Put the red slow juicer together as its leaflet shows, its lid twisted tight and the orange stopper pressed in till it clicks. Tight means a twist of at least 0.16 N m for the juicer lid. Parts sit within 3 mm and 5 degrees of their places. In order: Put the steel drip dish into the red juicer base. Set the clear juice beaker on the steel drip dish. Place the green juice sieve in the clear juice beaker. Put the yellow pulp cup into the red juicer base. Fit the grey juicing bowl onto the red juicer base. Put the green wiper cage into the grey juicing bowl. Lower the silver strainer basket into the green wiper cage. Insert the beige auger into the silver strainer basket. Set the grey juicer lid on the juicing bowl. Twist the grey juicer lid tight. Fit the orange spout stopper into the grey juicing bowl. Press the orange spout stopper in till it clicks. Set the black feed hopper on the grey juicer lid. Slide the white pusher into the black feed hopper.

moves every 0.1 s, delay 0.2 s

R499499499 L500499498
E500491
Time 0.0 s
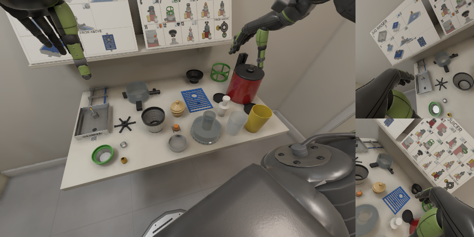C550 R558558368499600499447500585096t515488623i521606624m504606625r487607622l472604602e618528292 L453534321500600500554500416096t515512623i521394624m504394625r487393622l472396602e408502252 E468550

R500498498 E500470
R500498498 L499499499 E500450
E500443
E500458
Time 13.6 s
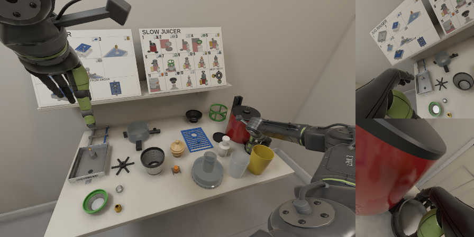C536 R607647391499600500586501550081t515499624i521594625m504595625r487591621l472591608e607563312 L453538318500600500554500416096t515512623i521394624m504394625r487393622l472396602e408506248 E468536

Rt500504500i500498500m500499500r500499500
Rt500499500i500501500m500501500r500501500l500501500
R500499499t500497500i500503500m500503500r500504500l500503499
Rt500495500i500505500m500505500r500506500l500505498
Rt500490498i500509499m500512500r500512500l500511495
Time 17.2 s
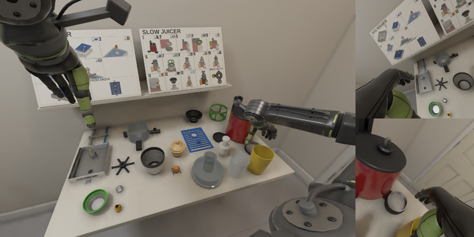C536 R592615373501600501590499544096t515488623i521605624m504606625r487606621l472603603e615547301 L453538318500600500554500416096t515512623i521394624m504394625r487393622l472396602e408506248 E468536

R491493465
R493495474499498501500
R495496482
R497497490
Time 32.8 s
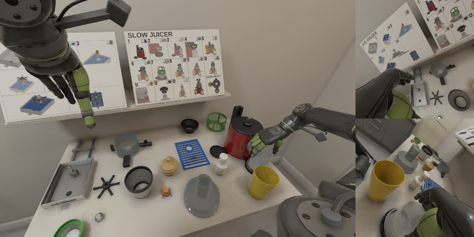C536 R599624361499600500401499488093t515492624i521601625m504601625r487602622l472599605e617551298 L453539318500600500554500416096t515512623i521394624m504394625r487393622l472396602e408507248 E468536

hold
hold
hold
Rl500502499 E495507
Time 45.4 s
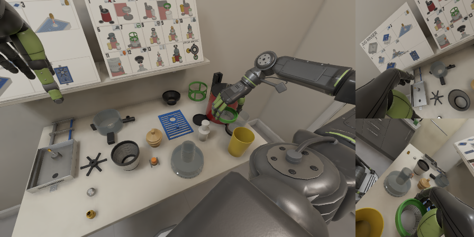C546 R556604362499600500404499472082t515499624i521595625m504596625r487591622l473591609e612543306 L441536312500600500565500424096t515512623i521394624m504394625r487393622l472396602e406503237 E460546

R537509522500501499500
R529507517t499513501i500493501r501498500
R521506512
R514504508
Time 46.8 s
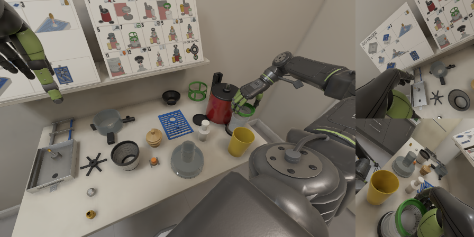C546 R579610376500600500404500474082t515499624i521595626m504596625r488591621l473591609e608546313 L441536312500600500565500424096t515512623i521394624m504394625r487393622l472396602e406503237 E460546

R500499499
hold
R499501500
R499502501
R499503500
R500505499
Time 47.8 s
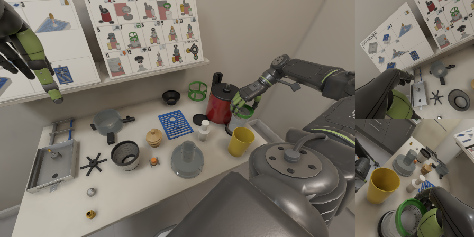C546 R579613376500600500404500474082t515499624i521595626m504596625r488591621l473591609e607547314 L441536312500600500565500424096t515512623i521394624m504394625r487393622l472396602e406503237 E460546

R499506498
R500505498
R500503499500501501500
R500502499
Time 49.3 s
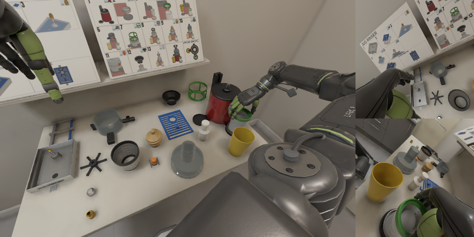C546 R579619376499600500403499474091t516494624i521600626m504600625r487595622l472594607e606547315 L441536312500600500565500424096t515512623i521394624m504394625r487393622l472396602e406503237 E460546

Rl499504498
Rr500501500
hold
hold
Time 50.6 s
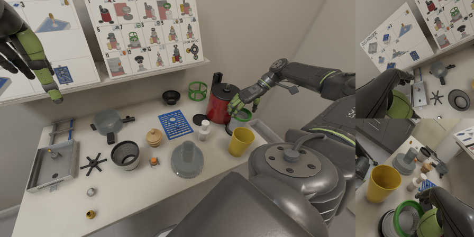C546 R579616376499600500403499474096t516489623i521605625m504606625r488606622l472604603e607547315 L441536312500600500565500424096t515512623i521394624m504394625r487393622l472396602e406503237 E460546

hold
hold
hold
R498495490500503499500t499499500
R497491481500506499500
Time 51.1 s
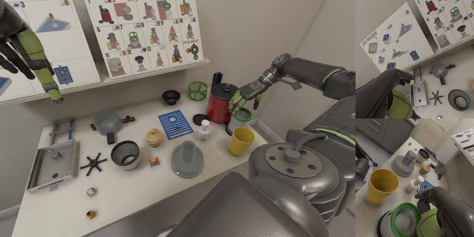C546 R579611376499600500403499474096t516489623i521605625m504606625r488606622l472604603e607546314 L441536312500600500565500424096t515512623i521394624m504394625r487393622l472396602e406503237 E460546

R496489471501509499500e517491466
R493491463500512500500e518489458
R489495458500515501500 L500499498
R487500457500515501500
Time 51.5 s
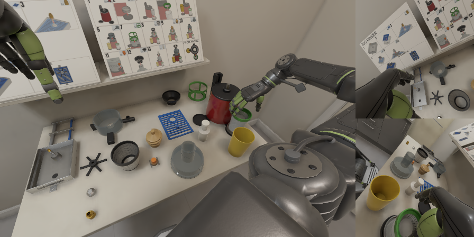C546 R578609371500600500402500480096t515488623i521605625m504606625r488606622l472604603e612543305 L441536312500600500565500424096t515512623i521394624m504394625r487393622l472396602e406503237 E460546

R488503462500513501500i500501500
R490505469499511500500
R493506478499508500500
R496505486500505500500
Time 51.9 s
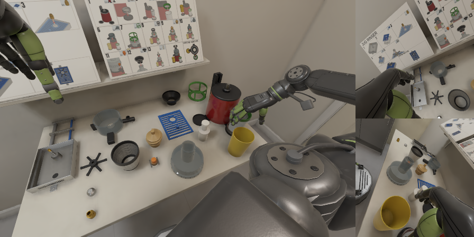C546 R574608354500600501400500502096t515488623i521605625m504606625r488606622l472604603e618537286 L441536312500600500565500424096t515512623i521394624m504394625r487393622l472396602e406503237 E460546

R498502492
hold
R499499499
hold
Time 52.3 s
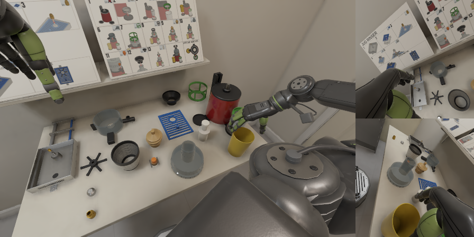C546 R572611345501600500401501513096t515488623i521604625m504606625r488606622l472604603e618535279 L441536312500600500565500424096t515512623i521394624m504394625r487393622l472396602e406503238 E460546

hold
hold
R499499500
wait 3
R499506500
R499512500
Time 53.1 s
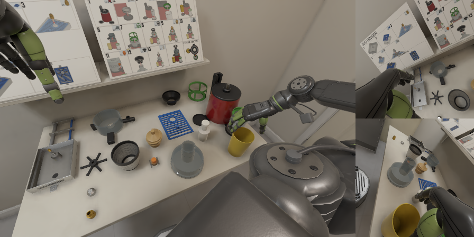C546 R572611345501600500401501513096t515488623i521604625m504606625r488606622l472604603e618535279 L441536312500600500565500424096t515512623i521394624m504394625r487393622l472396602e406503237 E460546

R499515499
R499515499
R499512499
R500508499500500500500
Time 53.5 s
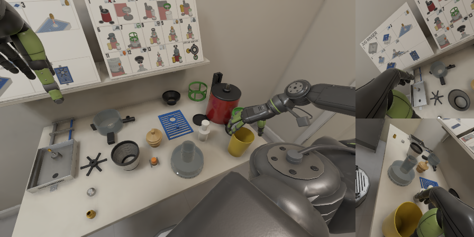C546 R572616345501600500401501513096t515488623i521604625m504606625r488606622l472604603e618537281 L441536312500600500565500424096t515512623i521394624m504394625r487393622l472396602e406503237 E460546

R500504499
hold
hold
Rt500505501i500495501m500494500r500494500l500496502
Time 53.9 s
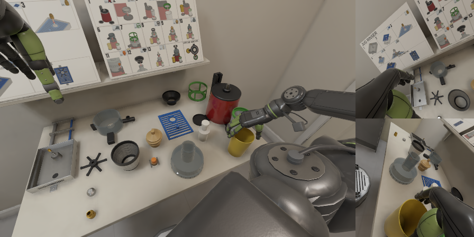C546 R572620345500600500401500513096t515488623i521604625m504606625r488606622l472604603e618538283 L441536312500600500565500424096t515512623i521394624m504394625r487393622l472396602e406503237 E460546

Rt500511501i500488501m500488500r500488500l501491505
Rm500488500r500488500l500493503
Rt500513500m500488500r500488500l500497502
Rt500502500i500506499m500488500r500489500l500493503
Rt500504501i499502500m501500500r500499500l500497502
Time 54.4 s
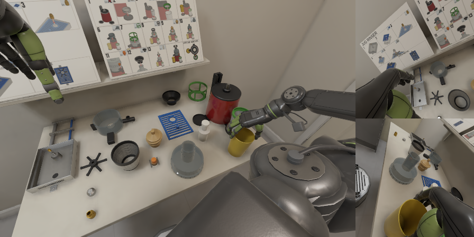C546 R572620345500600500401500513082t515497624i521593627m504595625r488595622l472596606e618538283 L441536312500600500565500424096t515512623i521394624m504394625r487393622l472396602e406503237 E460546

Rt500509502i499499501m501500500
Rt500516502i500494501
Rt500512501m500497500
Rt500509501m500494500
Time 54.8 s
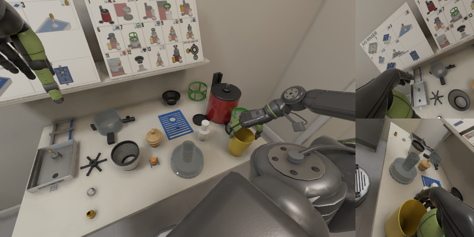C546 R572620345500600500401500513081t515499625i521596626m504594626r488590622l472591608e618538283 L441536312500600500565500424096t515512623i521394624m504394625r487393622l472396602e406503237 E460546

hold
R499496499
R499493499
R500488499
R500484499
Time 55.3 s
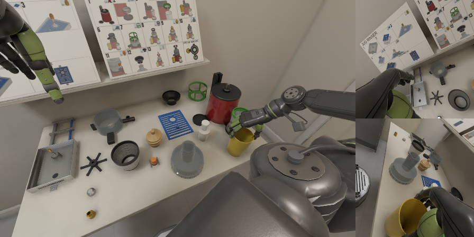C546 R572620345500600500401501513079t515501625i521595626m504595625r488591622l472591609e618538282 L441536312500600500565500424096t515512623i521394624m504394625r487393622l472396602e406503237 E460546

R499482499
R499483499
R499489500
R499496499
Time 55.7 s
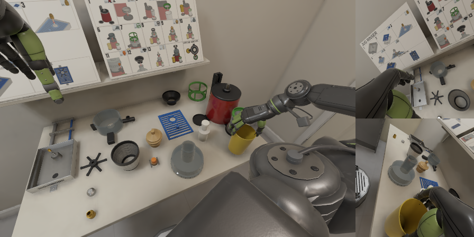C546 R572614345500600500401500513079t515501625i521595626m504595625r488591622l472591609e618536280 L441536312500600500565500424096t515512623i521394624m504394625r487393622l472396602e406503237 E460546

hold
hold
R495491503
R489482507500501501500
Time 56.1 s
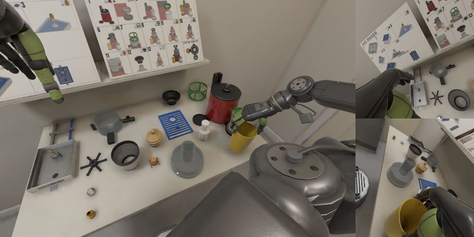C546 R571611345500600500401500513079t515501625i521595626m504595625r488591622l472591609e618536280 L441536312500600500565500424096t515512623i521394624m504394625r487393622l472396602e406503237 E460546

R483473510
R479467514500501501500
R478464519500501501500
R477462524500502501500e495496522
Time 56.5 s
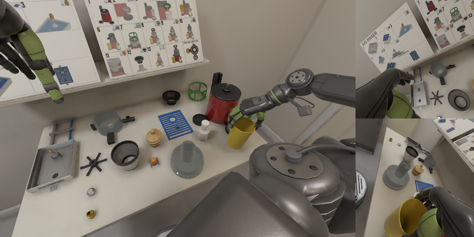C546 R567604348499600500401499514079t515501625i521595626m504595625r488591622l472591609e618535282 L441536312500600500565500424096t515512623i521394624m504394625r487393622l472396602e406503237 E460546

R477465528501502501500e493497527
R477469532501502501500
R475476536500502501500
R472484538500502501500
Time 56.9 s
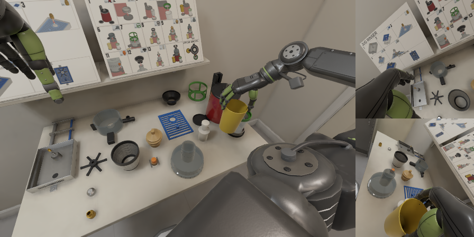C546 R557589359498600500401498516079t515501625i521595626m504595625r488591622l472591609e616533291 L441536312500600500565500424096t515512623i521394624m504394625r487393622l472396602e406503237 E460546

R470497537501502501500
R468509535501502501500
R469521530501502500500
R473531524501503500500
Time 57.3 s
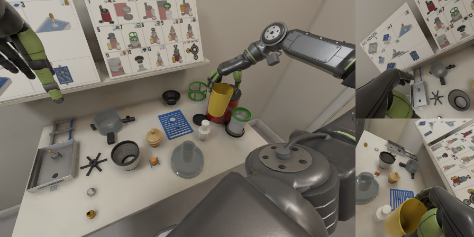C546 R545583375496600500402496519079t515501625i521595626m504595625r488591622l472591609e609538309 L441536312500600500565500424096t515512623i521394624m504394625r487393622l472396602e407503237 E460546

R482539520501503499500
R490542518501502498500
R496539514500502498500
R500532511500502498500
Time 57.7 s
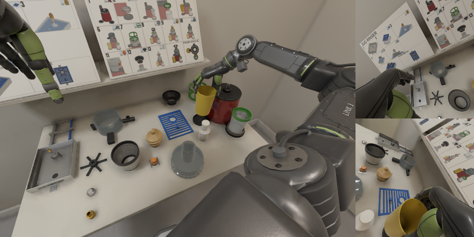C546 R534596387496600499403497523079t515501625i521595626m504595625r488591622l472591609e602548322 L441536312500600500565500424096t515512623i521394624m504394625r487393622l472396602e407503237 E460546

R502522508501502498500
R503514505
R502506502
hold
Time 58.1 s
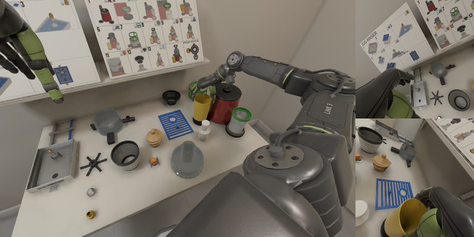C546 R533611392499600499403500525079t515501625i521595626m504595625r488591622l472591609e597553326 L441536312500600500565500424096t515512623i521394624m504394625r487393622l472396602e407503237 E460546

hold
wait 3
R500497498
hold
hold
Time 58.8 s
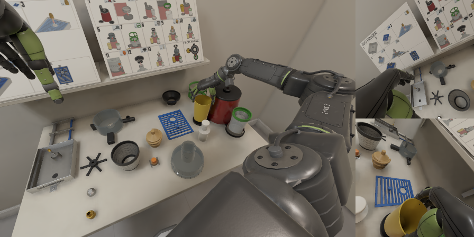C546 R534613393500600500403500526079t515501625i521595626m504595625r488591622l472591609e597554327 L441536312500600500565500424096t515512623i521394624m504394625r487393622l472396602e407503237 E460546

hold
R501500499
R502503500
R501505499
R500507499
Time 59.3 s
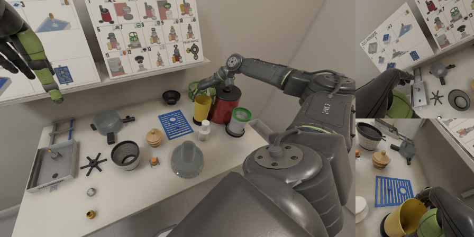C546 R534613393500600500403500526079t515501625i521595626m504595625r488591622l472591609e597554327 L441536312500600500565500424096t515512623i521394624m504394625r487393622l472396602e407503237 E460546

R500508499
R500508498
R500505498
R500502499500500500500
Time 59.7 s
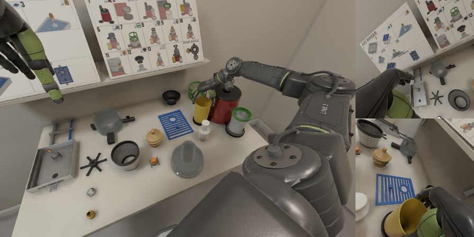C546 R534617394500600500403500526079t515501625i521595626m504595625r488591622l472591609e597554327 L441536312500600500565500424096t515512623i521394624m504394625r487393622l472396602e407503237 E460546

R500500499t500508500i499495501
hold
hold
hold
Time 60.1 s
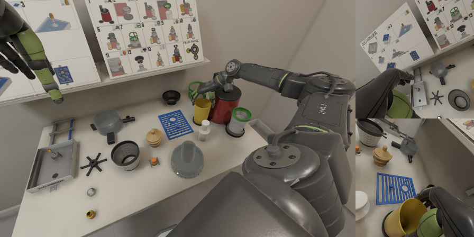C546 R534619394500600499403500526079t515501625i521595626m504595625r488591622l472591609e596555328 L441536312500600500565500424096t515512623i521394624m504394625r487393622l472396602e407503237 E460546

Rt500507500i500496500m500496500l500501500
Rt500502500i500499500m500499500
Rt500499500i500501500m500501500r500501500
Rt500497500i500501501m500504500r500504500l500503499
Rt500495501i500505500m500505500r500506500l500504498
Rt500491499i500508498m500508500r500510500l500510495
Ri500509497r500509500l500508496
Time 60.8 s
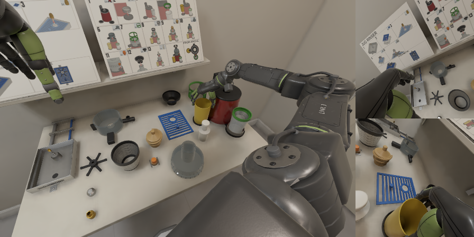C546 R535619394500600499403500526082t515499624i521596626m504596625r488593622l472592608e596555327 L441536312500600500565500424096t515512623i521394624m504394625r487393622l472396602e407503237 E460546

Rl500507497
Rm500501500r500503500l499505497
R500493498i500503499
R500486498i500501500
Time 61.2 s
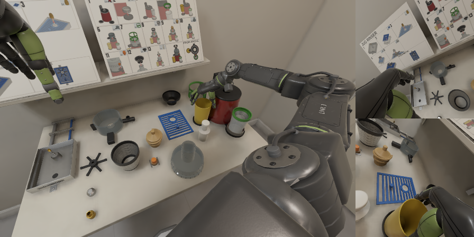C546 R535619394500600499403500526096t515491624i521602625m504604625r488603622l473600605e596555327 L441536312500600500565500424096t515512623i521394624m504394625r487393622l472396602e407503237 E460546

R500481499l500500501
R499481499
R499487499
Rl500501500
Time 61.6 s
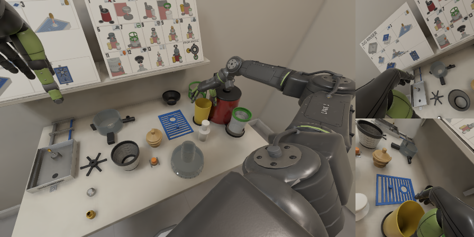C546 R535615394500600499403500526096t515490623i521603625m504604626r487605622l472602603e597554327 L441536312500600500565500424096t515512623i521394624m504394625r487393622l472396602e407503237 E460546

hold
hold
R500503498
R499509498
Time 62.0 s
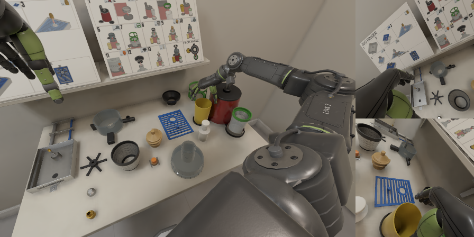C546 R534612394500600499403500526096t515490623i521603625m504604626r487605622l472602603e597553327 L441536312500600500565500424096t515512623i521394624m504394625r487393622l472396602e407503237 E460546

R499511499
R500511499
R500509499
R500506498
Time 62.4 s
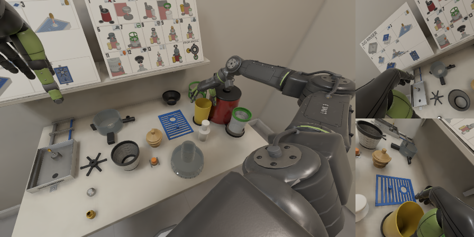C546 R534616394500600499403500526096t515490623i521603625m504604626r487605622l472602604e597554327 L441536312500600500565500424096t515512623i521394624m504394625r487393622l472396602e407503237 E460546

R500502498
hold
hold
Rt500515501i500488500m500489500r500489500l500490505
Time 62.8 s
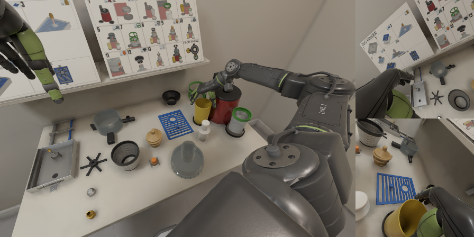C546 R534619394500600499403500526096t515490623i521603625m504604626r487605622l472602604e596555327 L441536312500600500565500424096t515512623i521394624m504394625r487393622l472396602e407503237 E460546

hold
Rt500514501i500489500m500489500r500489500l500490504
Rt500499500i500502500m500488500r500489500l501492502
Rt500504501i500498501m500499500r500496500l500499500
Rt500510501i500496501
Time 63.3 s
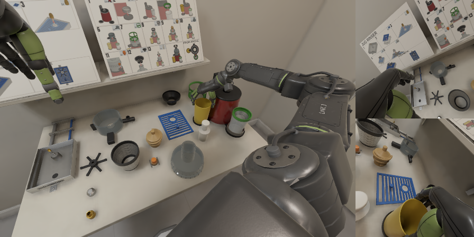C546 R534619394500600499403500526079t515500624i521594625m504595626r488593622l472591608e596555327 L441536312500600500565500424096t515512623i521394624m504394625r487393622l472396602e407503237 E460546

Rt500518501i500493501
Rt499514500i500494500m500498499
Ri500493500m500497500r500498500
R499497499t500510500m500496500
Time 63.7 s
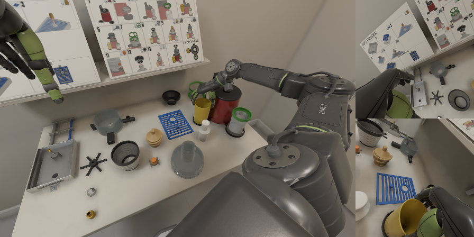C546 R534619394500600499403500526078t516502625i521594626m504596625r487590622l472591608e596555327 L441536312500600500565500424096t515512623i521394624m504394625r487393622l472396602e407503237 E460546

hold
R498497499t500511501r500497500
R498499499
R499500498
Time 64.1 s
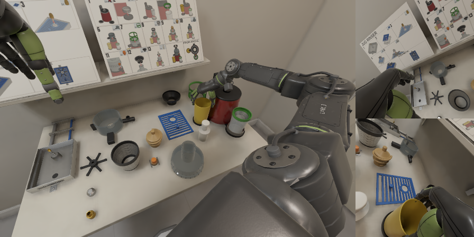C546 R534618394500600499403500526078t515501624i521594625m504595625r487590622l472591608e596555328 L441536312500600500565500424096t515512623i521394624m504394625r487393622l472396602e407503237 E460546

R500501498
hold
hold
hold
hold
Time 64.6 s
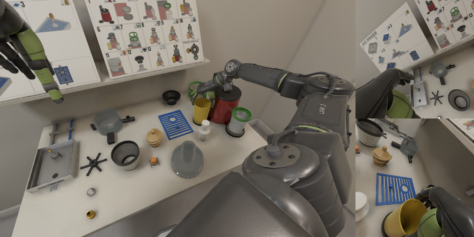C546 R534619394500600499403500526078t515501625i521594625m504595625r487590622l472591608e596555328 L441536312500600500565500424096t515512623i521394624m504394625r487393622l472396602e407503237 E460546

R500500499
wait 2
Rt500506500i500497500m500499500r500499500
Rt499500500i500500501m500500501r500500501
Rt500498500i500502500m500502500r500502500l500502500
Rt500496500i500504500m500504500r500504500l500503499
Rt500491499i500510499m500509499r500512499l500512495
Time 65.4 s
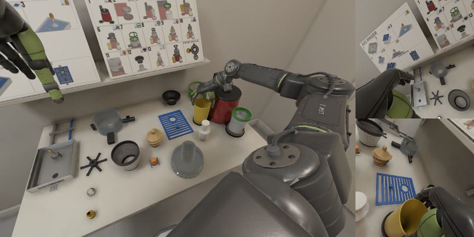C546 R534619394500600499403500526079t515500624i521594625m504596625r487590622l472591608e596555328 L441536312500600500565500424096t515512623i521394624m504394625r487393622l472396602e407503237 E460546

Rt500491499i500508499m500507500l500511495
Rr500509500
Rt500498500l500502499
hold
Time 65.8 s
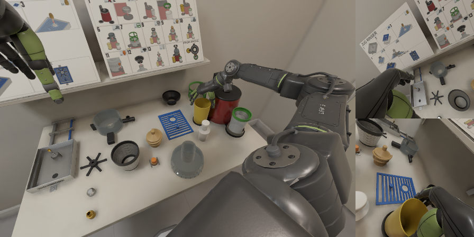C546 R534619394500600499403500526093t515494624i521602625m504602625r487598622l472599605e596555328 L441536312500600500565500424096t515512623i521394624m504394625r487393622l472396602e407503237 E460546

hold
hold
hold
R500495499
R500489499
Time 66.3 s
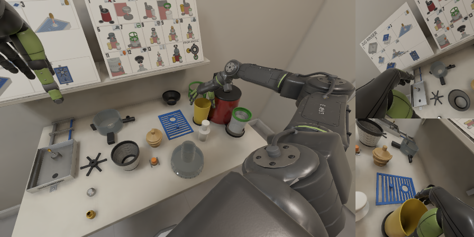C546 R534619394500600499403500526096t515490624i521604624m504604625r487604622l472603603e596555328 L441536312500600500565500424096t515512623i521394624m504394625r487393622l472396602e407503237 E460546

R500483498
R500481498
R500484498
R500491499
